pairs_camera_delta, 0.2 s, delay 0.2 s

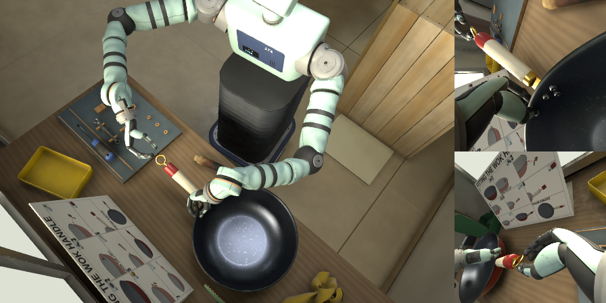R -233 -3 996, 87 49 5, -49 85 16, 15, tips 13 25 104, 18 53 105, 4 53 106. L -87 194 999, -8 85 52, 87 31 -38, 0, tips 13 -34 103, 18 -43 105, 3 -43 103. Base. Camera 1070, 6 -44 -90

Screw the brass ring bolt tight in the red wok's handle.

R: position x=+2 y=+4 z=+1 rotation rx=+26.8 ry=+26.4 rz=+3.5 grip=-1 thumb thumb_x=+0 thumb_y=+0 thumb_z=+0 index index_x=+0 index_y=+0 index_z=+0 middle middle_x=+0 middle_y=+0 middle_z=+0 | L: position x=+0 y=-1 z=-1 rotation rx=+0.0 ry=-0.2 rz=+0.0 grip=+1 thumb thumb_x=+8 thumb_y=-41 thumb_z=-31 index index_x=-3 index_y=+26 index_z=-17 middle middle_x=+2 middle_y=+21 middle_z=-17 | base forward=+0 left=+0 turn_left=+0.0
